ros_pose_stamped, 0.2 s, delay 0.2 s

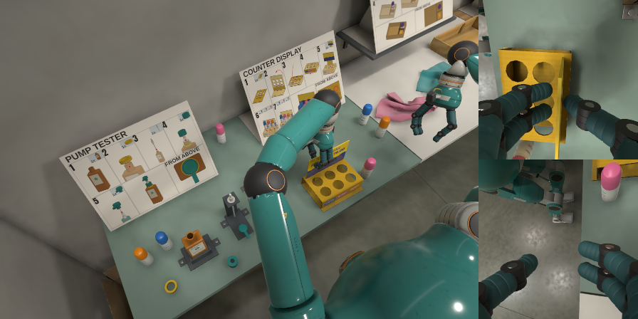R 342 -430 192, -32 42 -85, 94 10 -31, 38, tips 0 -29 146, 12 27 147, -12 27 147. L 472 -114 139, -9 2 -100, 99 -5 -9, 10, tips 0 14 145, 12 -14 146, -12 -13 146. Base. Camera 99 324 945, 52 -23 -82, -50 -86 -7
right_pose: {position: {x: 0.3422, y: -0.4302, z: 0.1919}, orientation: {x: -0.671, y: -0.688, z: -0.040, w: 0.275}}
right_gripper: {position: 0.0385}
right_thumb: {thumb_x: 0.0000, thumb_y: -0.0286, thumb_z: 0.1456}
right_index: {index_x: 0.0115, index_y: 0.0271, index_z: 0.1469}
right_middle: {middle_x: -0.0115, middle_y: 0.0268, middle_z: 0.1467}
left_pose: {position: {x: 0.4724, y: -0.1143, z: 0.1385}, orientation: {x: -0.723, y: -0.690, z: 0.024, w: 0.039}}
left_gripper: {position: 0.0103}
left_thumb: {thumb_x: 0.0000, thumb_y: 0.0140, thumb_z: 0.1448}
left_index: {index_x: 0.0115, index_y: -0.0136, index_z: 0.1462}
left_middle: {middle_x: -0.0115, middle_y: -0.0133, middle_z: 0.1460}
base: {forward: 0.0000, left: 0.0000, turn_left: 0.000}

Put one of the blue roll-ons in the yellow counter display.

right_pose: {position: {x: 0.3422, y: -0.4302, z: 0.1917}, orientation: {x: -0.671, y: -0.688, z: -0.040, w: 0.275}}
right_gripper: {position: 0.0387}
right_thumb: {thumb_x: 0.0000, thumb_y: -0.0290, thumb_z: 0.1457}
right_index: {index_x: 0.0115, index_y: 0.0274, index_z: 0.1469}
right_middle: {middle_x: -0.0115, middle_y: 0.0272, middle_z: 0.1468}
left_pose: {position: {x: 0.4723, y: -0.1144, z: 0.1387}, orientation: {x: -0.723, y: -0.690, z: 0.024, w: 0.039}}
left_gripper: {position: 0.0325}
left_thumb: {thumb_x: 0.0000, thumb_y: 0.0257, thumb_z: 0.1458}
left_index: {index_x: 0.0115, index_y: -0.0239, index_z: 0.1462}
left_middle: {middle_x: -0.0115, middle_y: -0.0242, middle_z: 0.1470}
base: {forward: -0.0001, left: 0.0001, turn_left: 0.000}
